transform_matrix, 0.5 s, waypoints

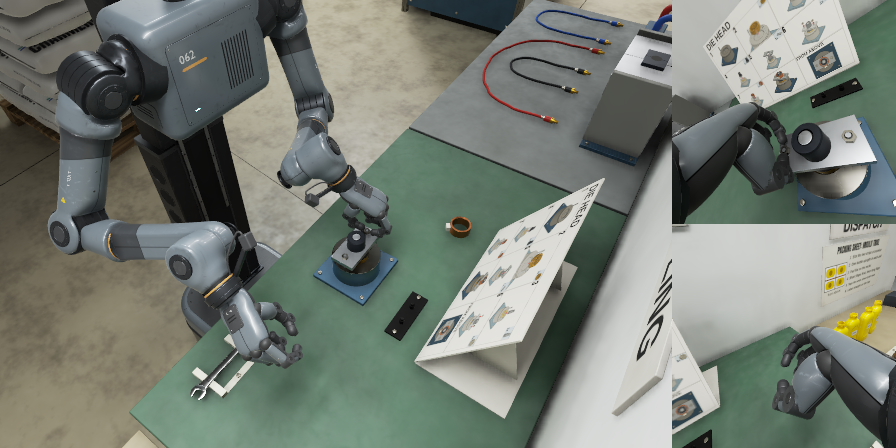R 570 -282 184, 51 50 -70, 71 -70 1, 9, tips 17 28 108, 26 64 109, 6 44 75, -13 40 66. L 474 50 92, 1 1 -100, -90 -43 -1, 4, tips 16 -32 107, 25 -61 108, 6 -43 70, -13 -40 62. Base. Camera 871 -519 918, -43 49 -76, 78 63 -3
right matrix: 0.491 0.710 0.506 0.570 0.503 -0.704 0.500 -0.282 0.711 0.009 -0.703 0.184; gripper: 0.009; thumb: 0.017 0.028 0.108; index: 0.026 0.064 0.109; middle: 0.006 0.044 0.075; ring: -0.013 0.040 0.066
left matrix: 0.426 -0.905 0.006 0.474 -0.905 -0.426 0.009 0.050 -0.006 -0.009 -1.000 0.092; gripper: 0.004; thumb: 0.016 -0.032 0.107; index: 0.025 -0.061 0.108; middle: 0.006 -0.043 0.070; ring: -0.013 -0.040 0.062
base: 0.000 0.000 0.000

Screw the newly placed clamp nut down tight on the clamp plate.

right matrix: 0.491 0.710 0.505 0.570 0.504 -0.704 0.501 -0.282 0.711 0.009 -0.703 0.183; index: 0.025 0.064 0.109; middle: 0.006 0.044 0.074
left matrix: 0.444 -0.896 0.005 0.475 -0.896 -0.444 0.018 0.049 -0.014 -0.012 -1.000 0.093; gripper: 0.000; thumb: 0.018 -0.038 0.106; index: 0.025 -0.058 0.107; middle: 0.006 -0.043 0.072; ring: -0.013 -0.041 0.064
